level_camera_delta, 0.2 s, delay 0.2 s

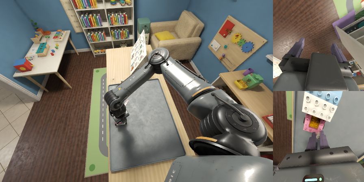R -98 719 210, 0 100 0, 79 0 61, 14. L -390 734 -542, 0 100 0, 58 0 82, 94. Base. Head -55 58. Camera 831, 0 85 53, 100 0 0

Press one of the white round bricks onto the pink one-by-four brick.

R500505500500500500486 L500500500 B500500500
